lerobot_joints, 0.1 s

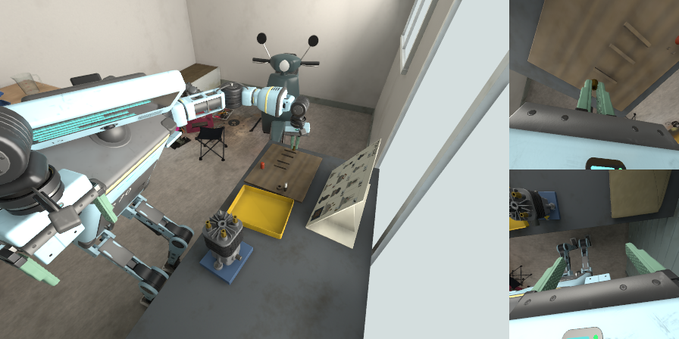R joints 28 131 47 115 -37 99 -130, 336 -272 1125, 0 0 -100, 0 -100 0, 110. L joints 125 63 -93 66 91 -88 -75, 566 551 814, 0 0 -100, -98 -22 0, 10. Torso joints 297. Base. Camera 677 -371 1484, -24 70 -67, 95 33 0
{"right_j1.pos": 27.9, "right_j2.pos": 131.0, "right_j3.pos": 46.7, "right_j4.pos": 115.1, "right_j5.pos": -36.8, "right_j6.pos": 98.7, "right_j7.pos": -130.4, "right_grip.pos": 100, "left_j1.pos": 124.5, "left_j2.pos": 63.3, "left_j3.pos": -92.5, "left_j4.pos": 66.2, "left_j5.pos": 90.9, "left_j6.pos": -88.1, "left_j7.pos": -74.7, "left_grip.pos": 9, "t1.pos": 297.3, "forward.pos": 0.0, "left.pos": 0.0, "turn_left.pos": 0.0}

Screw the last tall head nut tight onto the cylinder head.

{"right_j1.pos": 27.9, "right_j2.pos": 131.0, "right_j3.pos": 46.7, "right_j4.pos": 115.1, "right_j5.pos": -36.8, "right_j6.pos": 98.7, "right_j7.pos": -130.4, "right_grip.pos": 100, "left_j1.pos": 126.1, "left_j2.pos": 64.4, "left_j3.pos": -91.3, "left_j4.pos": 72.7, "left_j5.pos": 90.5, "left_j6.pos": -90.7, "left_j7.pos": -62.3, "left_grip.pos": 0, "t1.pos": 297.3, "forward.pos": 0.0, "left.pos": 0.1, "turn_left.pos": 0.0}
